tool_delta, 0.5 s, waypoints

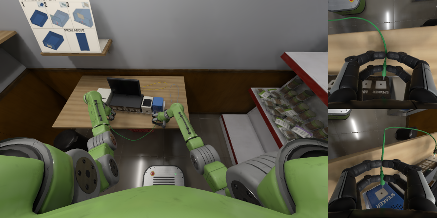R -62 770 369, -57 82 6, -81 -58 8, 0, tips 19 -7 131, 18 6 131, -18 9 130, -18 -11 129. L -420 767 399, 1 100 -1, -99 1 11, 0, tips 18 15 129, 18 -1 128, -18 -5 132, -18 16 132. Base. Camera 809, 0 85 53, 100 0 0

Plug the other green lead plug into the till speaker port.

R491496503499500501500t499517486i500475478m500476482r500524482 L490500509499499500501t500487492i500517487m500524481r500475483 B500500500
